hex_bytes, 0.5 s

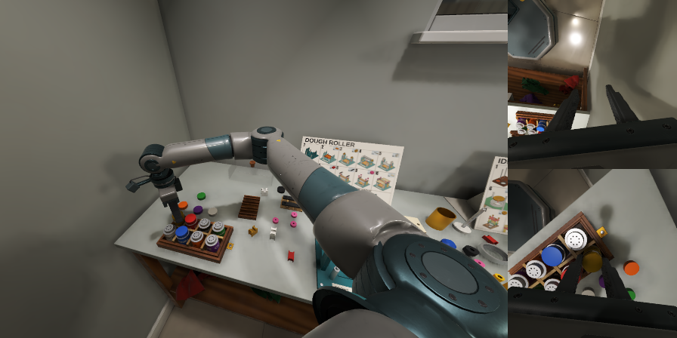R -294 530 426, 0 100 0, -51 0 86, 40. L -552 341 -16, -3 96 26, -99 0 -10, 58. Base. Head -36 36. Camera 610, 0 59 81, 100 0 0

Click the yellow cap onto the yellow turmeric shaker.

7F980679A800800800C487F98068078008008008CE800800800800800
